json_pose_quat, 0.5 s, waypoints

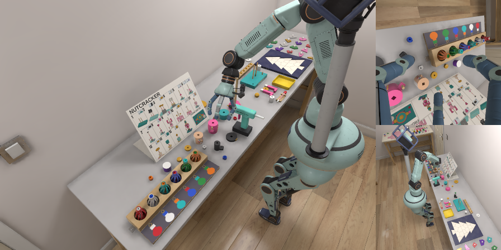R 318 349 228, -13 60 -79, 67 64 37, 88, tips 0 -52 147, 45 26 147, -45 26 146. Base. Camera -135 1031 970, 49 -52 -70, -76 -65 -6
{"arm": {"position": [0.318, 0.349, 0.228], "rotation": [0.173, -0.324, -0.889, -0.274], "gripper": 0.088, "thumb": [0.000, -0.052, 0.147], "index": [0.045, 0.026, 0.147], "middle": [-0.045, 0.026, 0.146]}, "base": [0.000, 0.000, 0.000]}

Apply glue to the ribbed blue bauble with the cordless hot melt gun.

{"arm": {"position": [0.295, 0.175, 0.233], "rotation": [0.281, -0.339, -0.786, -0.434], "gripper": 0.089}}
